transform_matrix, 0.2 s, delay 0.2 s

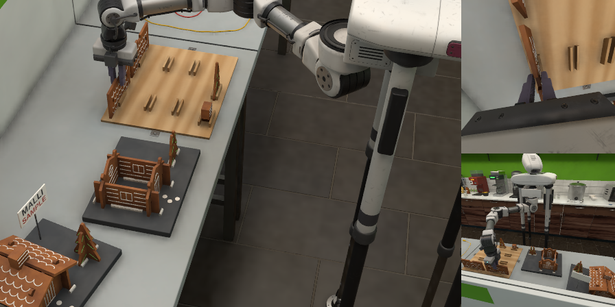R 853 -96 73, 0 0 -100, -100 -2 0, 15. Base. Camera 194 1469 1383, 15 -71 -69, -97 -23 3
matrix: 0.017 -1.000 -0.001 0.853 -1.000 -0.017 -0.002 -0.096 0.002 0.001 -1.000 0.073; gripper: 0.015
base: 0.000 0.000 0.000

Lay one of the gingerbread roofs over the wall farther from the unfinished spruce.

gripper: 0.003
